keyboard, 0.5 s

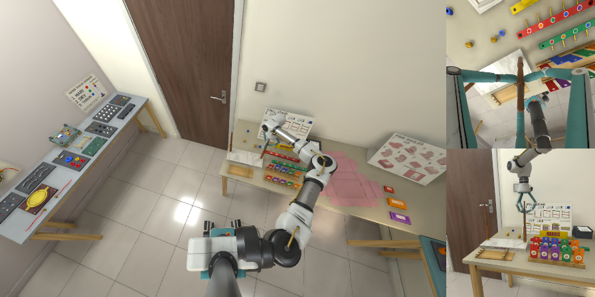R 332 983 625, 0 100 -1, 31 -1 -95, 13, tips 0 -13 167, 12 7 167, -11 6 167. Base. Camera 1198, 0 85 53, 100 0 0

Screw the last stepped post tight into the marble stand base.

> e3 x13 thumb 0 5 -4 index -7 -4 -5 middle 8 -5 -4
